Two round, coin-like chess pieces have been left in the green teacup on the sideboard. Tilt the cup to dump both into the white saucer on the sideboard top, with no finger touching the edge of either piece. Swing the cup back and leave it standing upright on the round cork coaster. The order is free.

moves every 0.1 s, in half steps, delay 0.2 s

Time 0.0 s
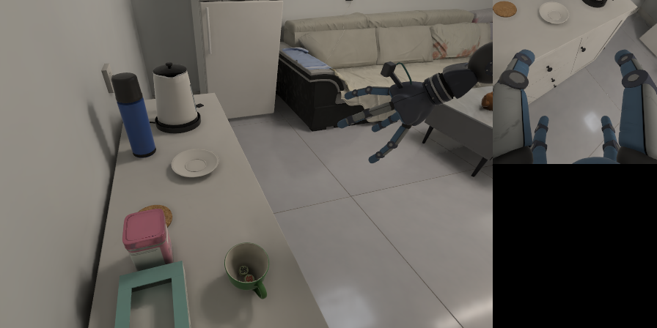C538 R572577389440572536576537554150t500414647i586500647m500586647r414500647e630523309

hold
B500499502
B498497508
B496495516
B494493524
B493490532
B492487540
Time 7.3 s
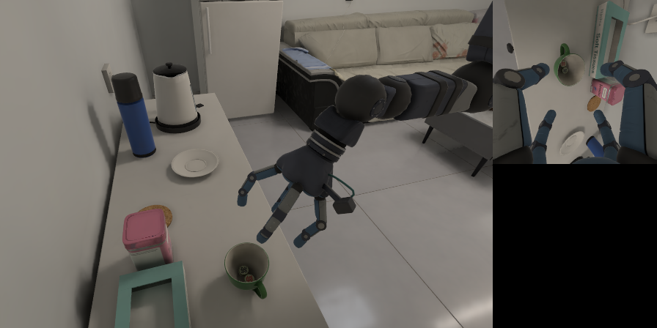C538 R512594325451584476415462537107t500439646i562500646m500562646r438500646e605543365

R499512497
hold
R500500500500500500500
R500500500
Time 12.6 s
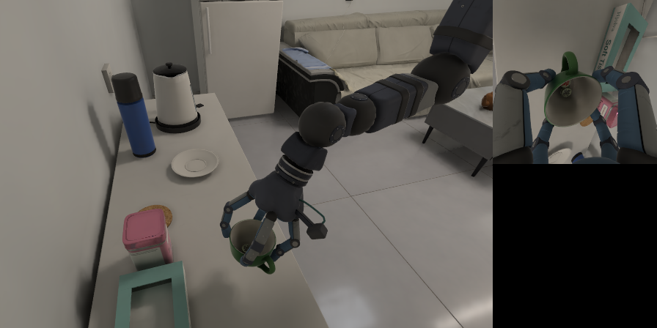C538 R504603323458586473410464525079t500450646i547500646m500545646r452500646e588541374

B449482550
B445481554
B442480557
B439478560
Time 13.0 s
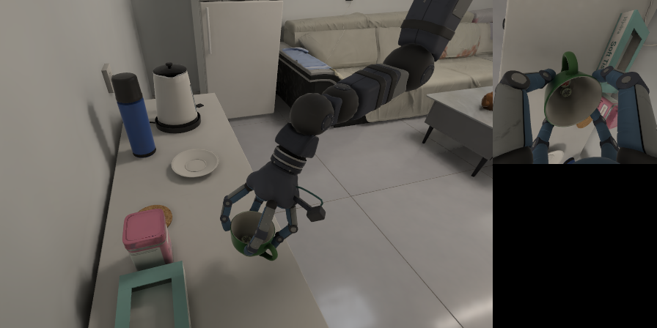C538 R503603329462586467408464512079t500450646i547499646m500545646r452500646e579541392

B437477563
B434476565
B433476567
Rm501482496r523496494 B432475568
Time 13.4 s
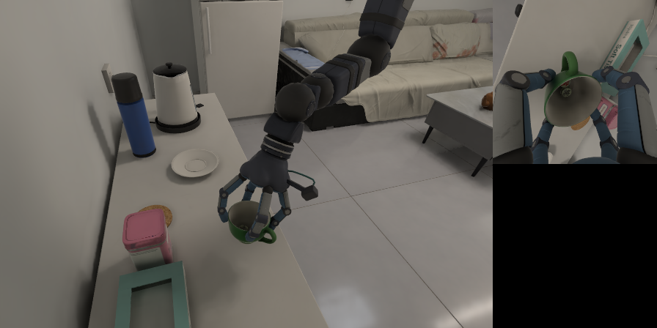C538 R501603337469586461407464495079t500450646i547499646m500545646r452500646e564541413

B431475568
B431475568
B431475568
B432475567
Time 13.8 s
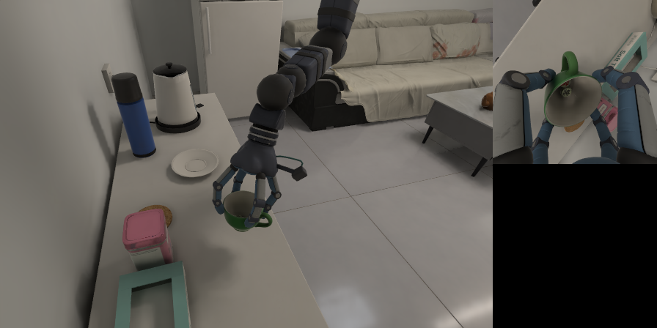C538 R498603344477586455410464476079t500450646i547499646m500545646r452499646e543541432

B434476566
B436477564
B438478561
B441479558
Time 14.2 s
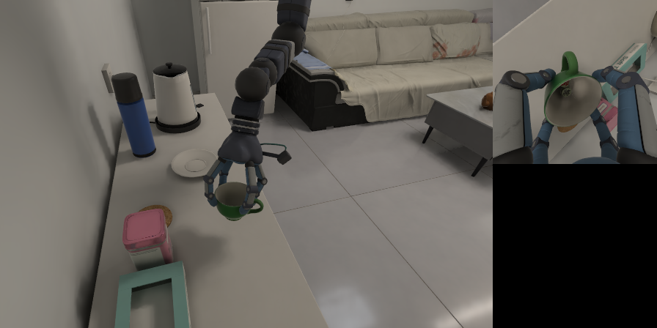C538 R492603352488586451418464456079t500450646i547499646m500545646r452499646e520541446

B444480555
B448482552
B452484548
Ri479498495 B457486543
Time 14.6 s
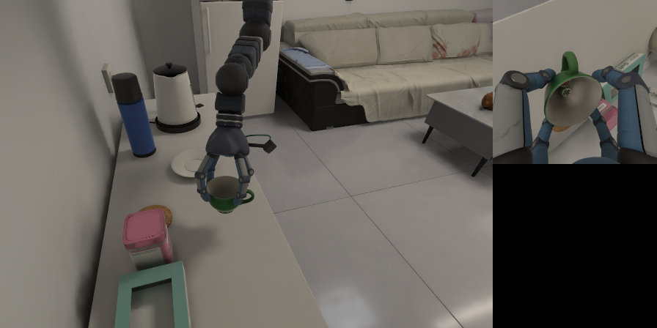C538 R487603356496586450425464444079t500450646i547499646m500545646r452499646e499541454

B461487538
B466489533
B472491527
B478493522
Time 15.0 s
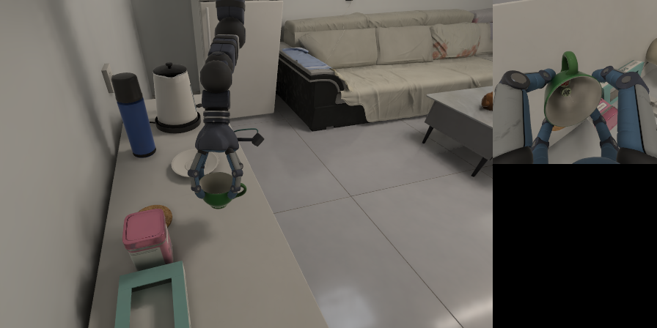C538 R483603359502586450433464435079t500450646i547499646m500544646r452499646e483541457

B483495516
B489497511
B495498505
hold
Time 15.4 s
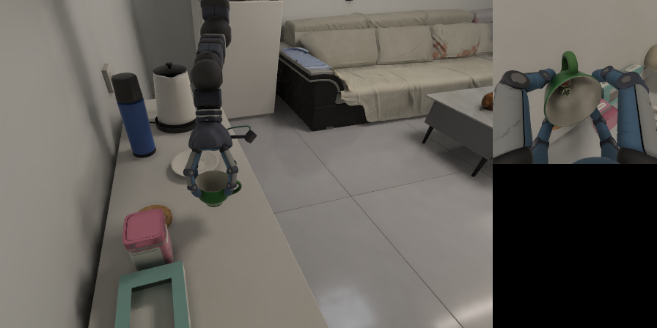C538 R481603360505586450437464431079t500450646i547499646m500544646r452499646e476541458

hold
hold
hold
R496498507499494504500t500517496m501483496r524495494
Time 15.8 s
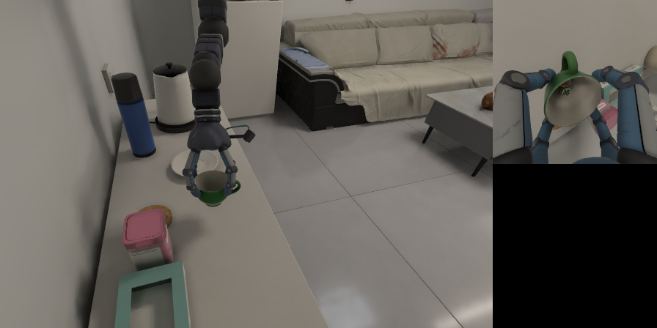C538 R481603360505586450437464431079t500450646i547499646m500544646r452499646e476541458

R492498516497488508500
R489500519497480512500
R490498518495474518500t500516497
R489498517495470521500
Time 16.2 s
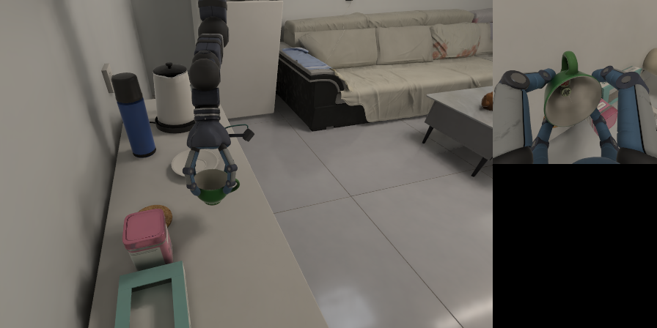C538 R480603363505586449446460426079t500450646i547499646m500544646r452499646e475542461

R490498518495468521500
R489498517494468523500
R490498518494468523500
R489498519495468521500
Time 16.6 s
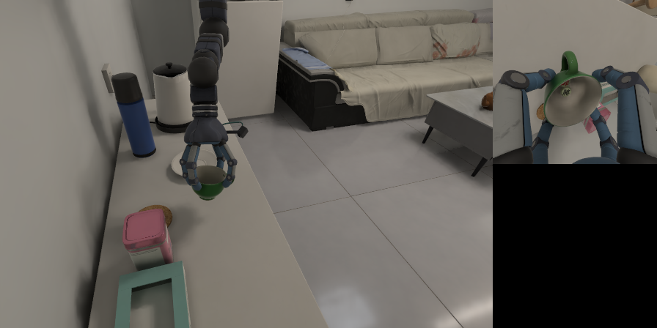C538 R477603366504585447468451419079t500450646i547499646m500544646r452499646e475543466

R490496518495470521500
R490498518497470522500
R490498518497470522500
R488498518496470524500
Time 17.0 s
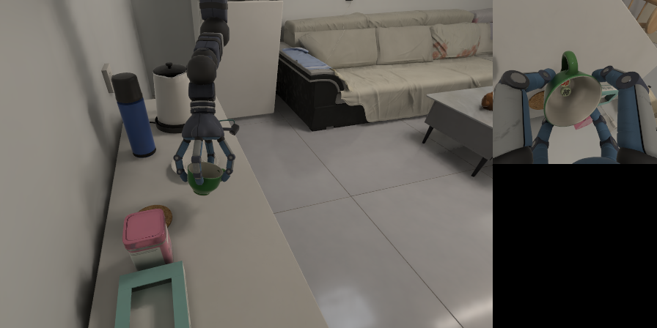C538 R475603370502583445500445417079t500449646i547499646m500544646r452499646e475543471

R489498519496468524500
R489498519499470523500i480498496m501484497
R488498518499470523500
R489500519499470523500
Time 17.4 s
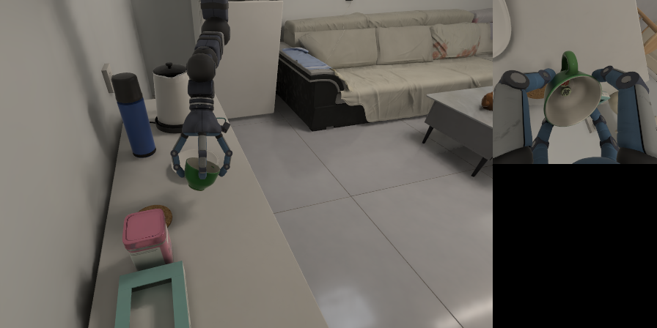C538 R473602374501582443526445421079t500449646i547499646m500544646r452499646e475543476

R489500519499470523500
R490500518499470523500
R489498517500470524500
R489498517500470524500
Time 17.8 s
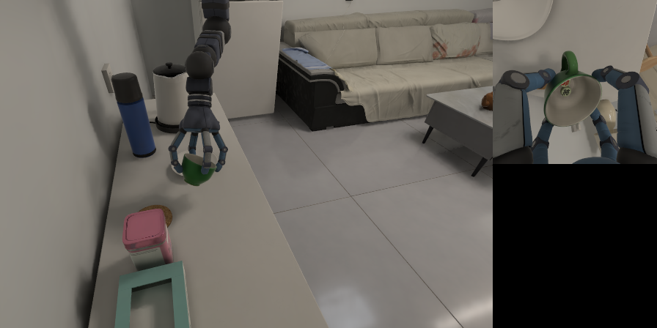C538 R470602378500582443555453431079t500449646i547499646m500544646r452499646e476543481

R488500518500470524500
R489502519500470524500
R489500517500470524500
R489500519500470524500
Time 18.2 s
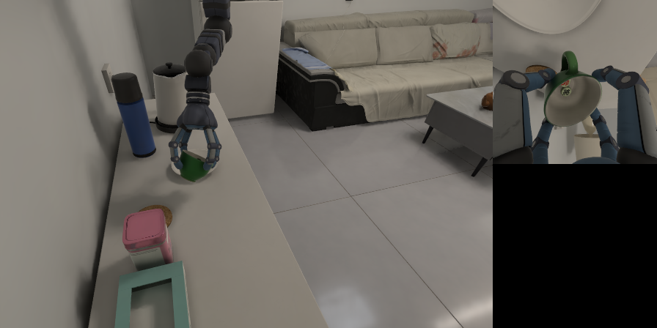C538 R468602382497582443577465447079t500449646i547499646m500544646r452499646e477543484

R489502519503470524500
R489502517503470524500
R490502515503470524500
R490504518503470524500
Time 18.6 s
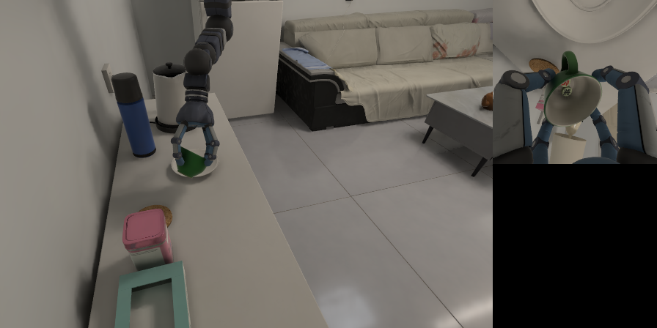C538 R466603386496582443591479463079t500449646i547499646m500544646r452499646e477543487

R489502517503470524500
R489504517504470522500
R490504515506470523500
R490504515506470523500
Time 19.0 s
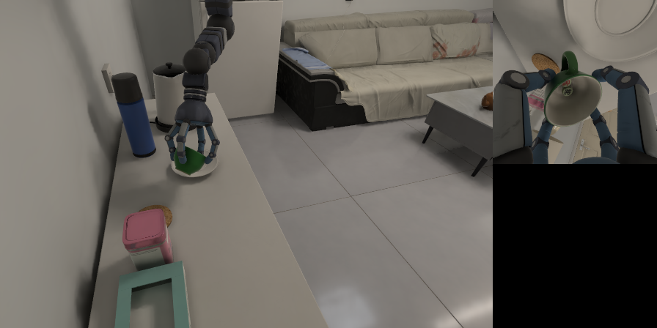C538 R463604390494583445599499488079t500450646i547499646m500544646r452499646e478542490

R490506515506470523500
R489506517506470523500
R490506515507468522500
R490508515505468521500
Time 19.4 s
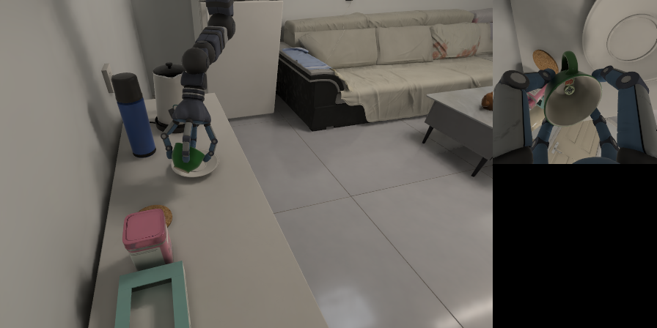C538 R461605393492584447598516511079t500450646i547499646m500544646r452499646e479542492

R491510513505470521500
R493510514507472522500
R492508512507472519500
R491510513505480513500
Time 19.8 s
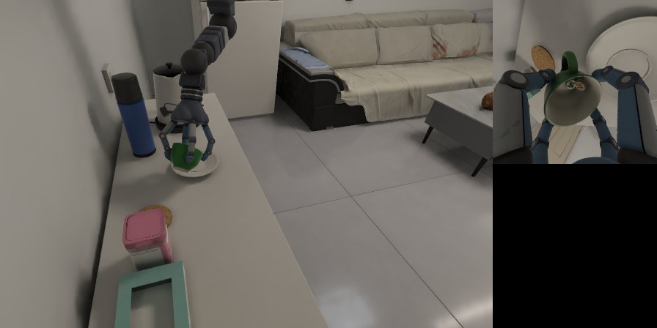C538 R459607396491586449589530534079t500450646i547499646m500544646r452499646e479542493

R492510512502488508500
hold
R499502502502500501500
R500500500
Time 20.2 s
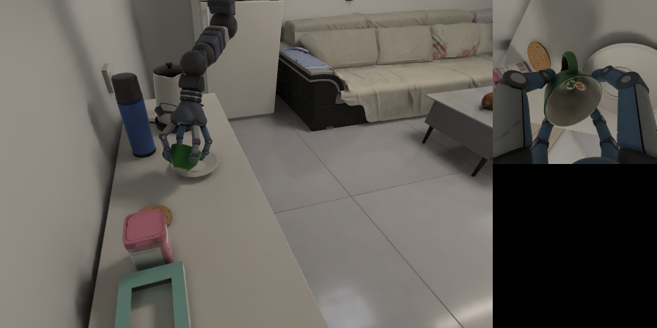C538 R458609399490586450583535544079t500450646i547499646m500544646r452499646e480542494

R500498500500500500500
hold
hold
R498502499492500502500
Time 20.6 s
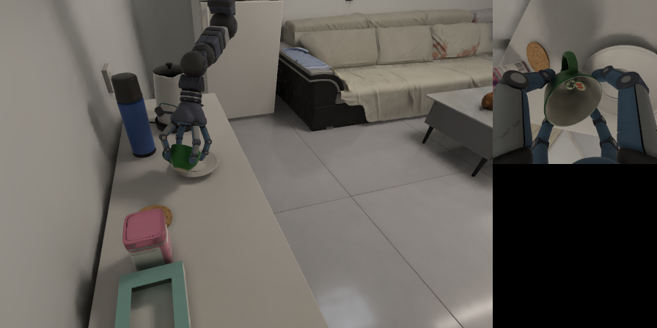C538 R458609399490586451582535544079t500450646i547499646m500544646r452499646e480542493

R498504499486500503500
R501506503479500505500m501485497r525495493
R501504498472500505500
R502506504469502506500
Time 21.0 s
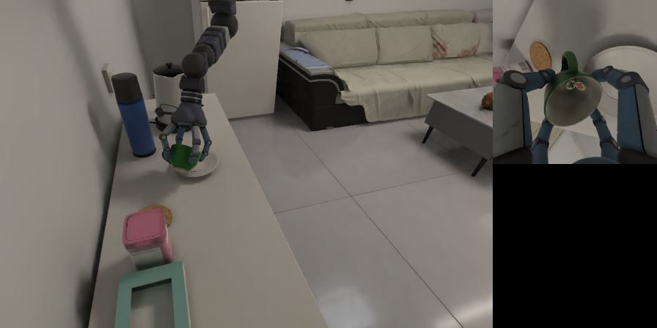C538 R457610398489583445582539542079t500450646i547499646m500544646r452499646e481541497

R501504503468502508500t499517497r523495494
R501504506468502508500
R502502504468502508500
R502500508468502508500
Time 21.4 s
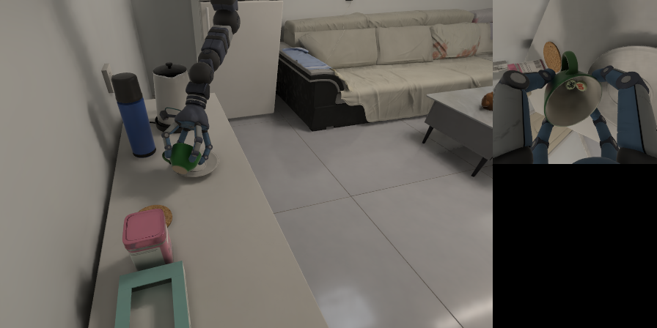C538 R457610398484567428580552531079t500450646i547499646m500544646r452499646e482539503

R503498509467500509500
R504496512467500509500
R504494512466498508500t499516497i480498496r524494494e503502492
R504494512466500508500
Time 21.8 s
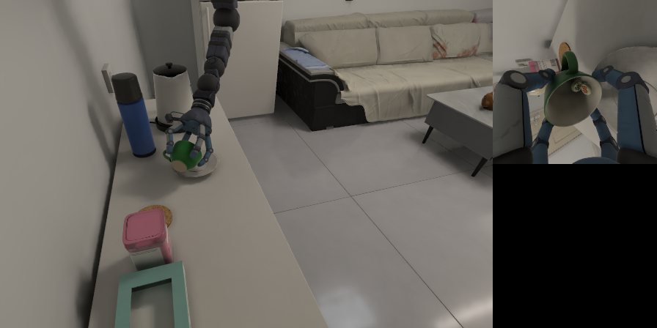C538 R458610400480545413576563515079t500450646i547499646m500544646r452499646e480538505

R502492511466500508500
R502492511468500508500
R503492509473500508500
R501494506479500505500
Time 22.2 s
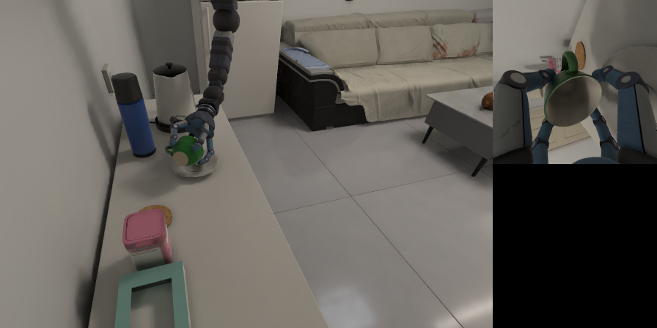C538 R459608402478524405572569501079t500450646i547499646m500544646r452499646e481540500

R501494503485500504500
R501496503492500502500
R501498503494500501500
hold
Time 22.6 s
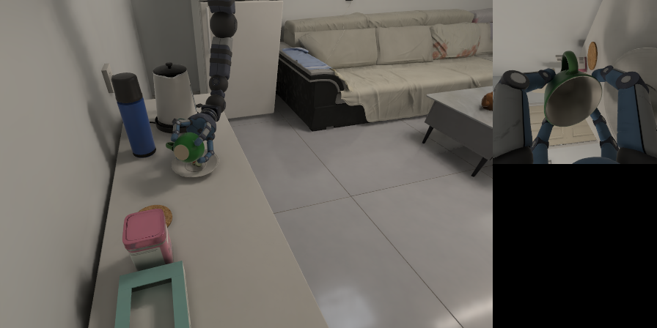C538 R459607404478509403570571491079t500450646i547499646m500544646r452499646e480541494

hold
hold
R498496496504500498500
R497492493508500498500
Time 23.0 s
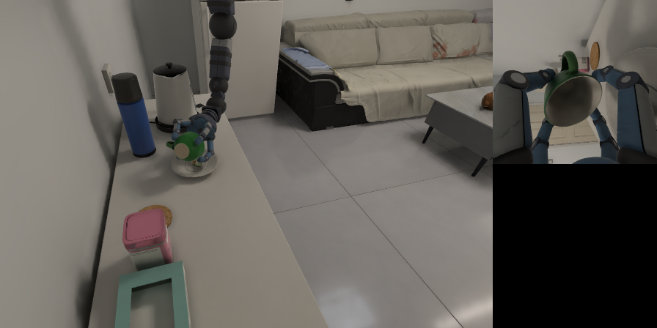C538 R459607404478508403569571490079t500450646i547499646m500544646r452499646e479542494

R497490493517500497500
R497488491523500494500
R498488489528500495500e520486545
R495486487529502493500t499517496m500486497e521488533
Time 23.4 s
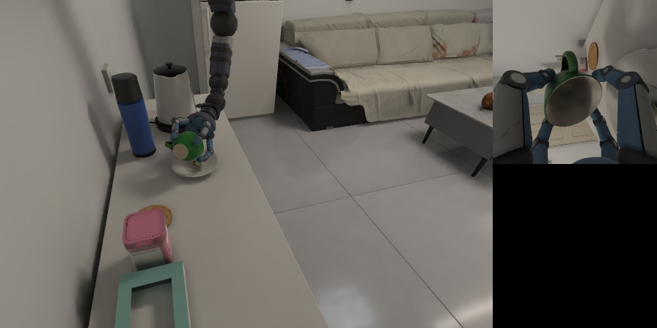C538 R458605403478517404571570496079t500450646i547499646m500544646r452499646e480539502

R494484484530502491500e506490523
R492484480528502490500e498494513
R492484476526506483500
R491484474525510478500
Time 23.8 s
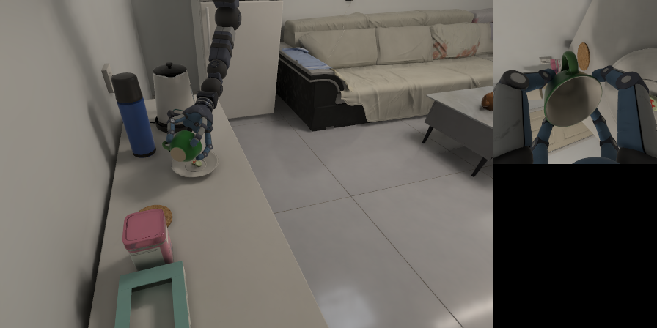C538 R457603400479539410575565511079t500450646i547499646m500544646r452499646e483537507

R490484476522512474500
R491486477517516471500
R491488477514518468500
R491490477511520469500t499516497i481499496
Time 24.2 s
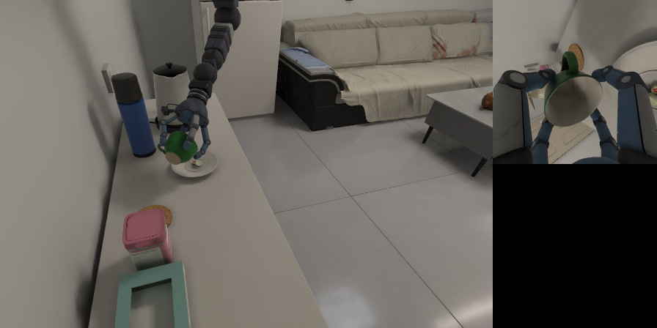C538 R455601395481557420586548514079t500450646i547499646m500545646r452499646e483539504

R491492477510522471500
R493492478510522471500
R493492478508524470500
R492490476507524471500
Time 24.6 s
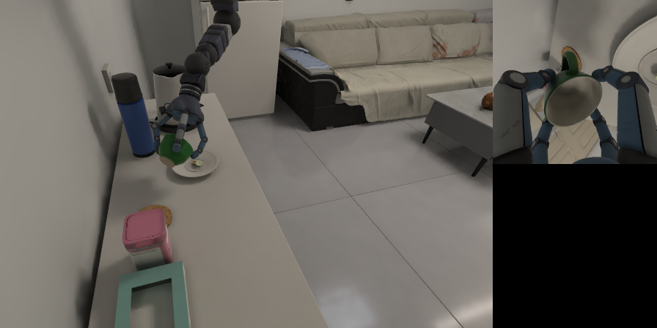C538 R454599390484568429596526503079t500450646i547499646m500545646r452499646e482541496

R491492474506524473500
R491492474506526473500
R490494476508528474500
R491494474508528474500
